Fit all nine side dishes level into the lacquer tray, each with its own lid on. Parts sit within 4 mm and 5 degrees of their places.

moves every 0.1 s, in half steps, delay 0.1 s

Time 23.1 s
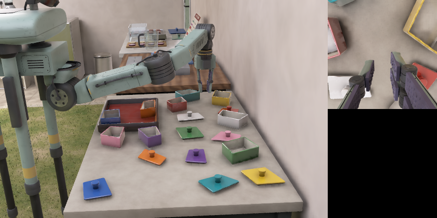C521 R543623642500600500599500517028e495581567

R527498517500436500500
R528500516500436500500
R530500517501436498500
R532502518501440498500
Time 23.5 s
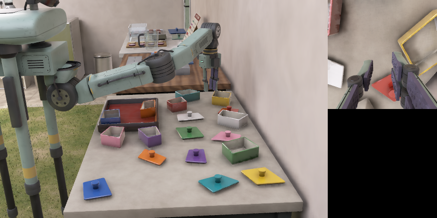C521 R549623645499600500581500558028e496581575

R533504520498444499500
R536508519498456499500
R535514521501466498500
R524520515501482498500
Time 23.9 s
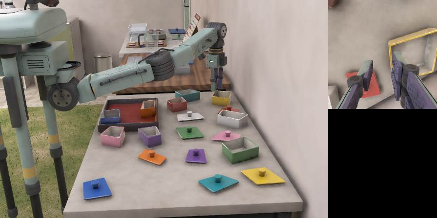C521 R556623649500600500553500585028e496582585

R511522506
R503514500498498499500
hold
hold
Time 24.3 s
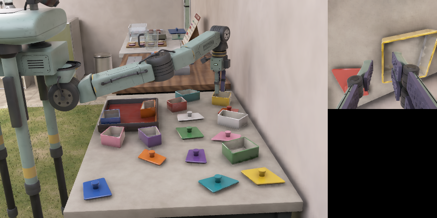C521 R559627651500600500546500589028e496584589

hold
R502510501
R502522501
R502536501
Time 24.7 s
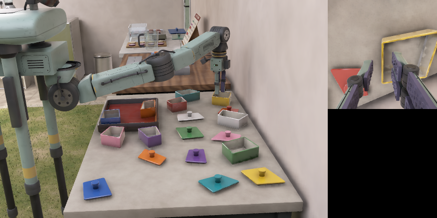C521 R559629651500600500545500589028e496585589

R500542500502500501488
R500538500
R500526500500500500472
R500516500
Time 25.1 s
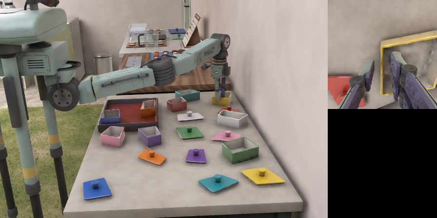C521 R559636651500600500545500589021e497588588

hold
hold
R500500500
hold
